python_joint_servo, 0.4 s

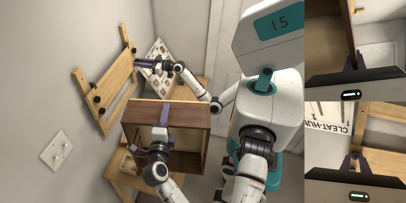R joints 36 -18 6 100 -1 -46 161, 724 -166 398, 100 9 0, -9 100 -2, 29. L joints -2 72 28 120 153 -57 38, 376 203 494, 26 -97 0, 0 0 100, 12. Torso joints 393. Base. Camera 156 656 1040, 37 -60 -70, -90 -42 -11
right.servo_j([0.632, -0.308, 0.105, 1.753, -0.010, -0.808, 2.815])
right.gripper.move(0.029)
left.servo_j([-0.039, 1.257, 0.491, 2.096, 2.673, -1.000, 0.661])
left.gripper.move(0.012)
torso.move(0.393)
base.move(0.000, 0.000, 0.000)

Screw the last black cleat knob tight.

right.servo_j([0.636, -0.312, 0.104, 1.753, -0.017, -0.816, 2.999])
right.gripper.move(0.021)
left.servo_j([-0.039, 1.254, 0.494, 2.098, 2.679, -0.995, 0.661])
left.gripper.move(0.000)
